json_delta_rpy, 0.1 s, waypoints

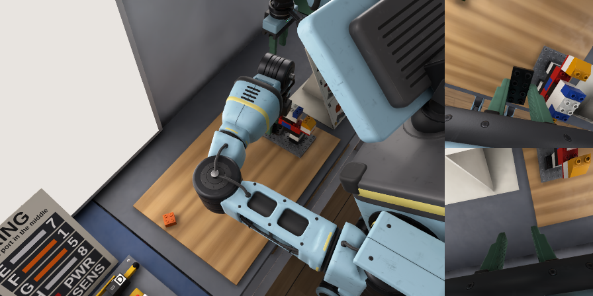R 603 -259 936, 0 0 -100, 2 100 0, 41. L 470 -25 890, 0 0 -100, 13 -99 0, 31. Base. Camera 153 535 1741, 37 -41 -83, -79 -61 -6

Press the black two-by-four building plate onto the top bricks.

{"right": {"position": {"x": -0.5, "y": 0.8, "z": 1.1}, "rotation": {"roll": 0.5, "pitch": 0.0, "yaw": 0.5}}, "left": {"position": {"x": -6.7, "y": -78.8, "z": 25.1}, "rotation": {"roll": 0.0, "pitch": -0.2, "yaw": -6.8}, "grip": 0.00}, "base": {"forward": -0.6, "left": 0.2, "turn_left": 0.0}}
